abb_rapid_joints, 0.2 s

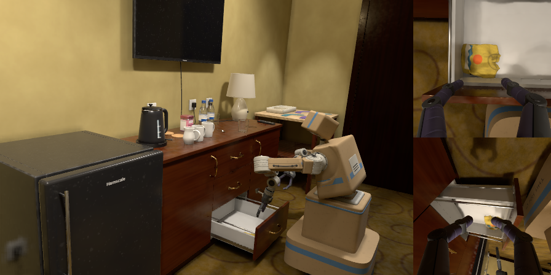R joints 72 51 -58 121 -63 -20 -35, 447 -165 364, 26 51 -82, -97 14 -22, 33, tips 0 -25 146, 0 25 147. L joints 116 43 -120 132 -67 -34 -91, 399 284 327, 26 2 -96, 9 -100 0, 70, tips 0 44 146, 0 -43 147. Torso joints 9. Base. Camera -396 2066 1232, 56 -80 -22, -81 -58 5
T_ROB_R: MoveAbsJ [72.4,51.4,-58.4,121.3,-62.6,-20.1,-35.2], vmax, fine, tool0;
T_ROB_R: g_MoveTo 32.9;
T_ROB_R: Set_thumb [0.0,-25.0,145.7];
T_ROB_R: Set_index [0.0,24.5,146.7];
T_ROB_L: MoveAbsJ [116.1,43.3,-119.6,131.7,-66.9,-33.8,-90.7], vmax, fine, tool0;
T_ROB_L: g_MoveTo 69.7;
T_ROB_L: Set_thumb [0.0,43.7,146.2];
T_ROB_L: Set_index [0.0,-42.7,146.9];
Set_torso [9.2];
Set_base [0.0,0.0,0.0];

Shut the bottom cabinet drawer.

T_ROB_R: g_MoveTo 33.0;
T_ROB_L: MoveAbsJ [116.1,43.3,-119.7,133.9,-68.0,-33.0,-88.9], vmax, fine, tool0;
T_ROB_L: Set_index [0.0,-43.4,147.3];
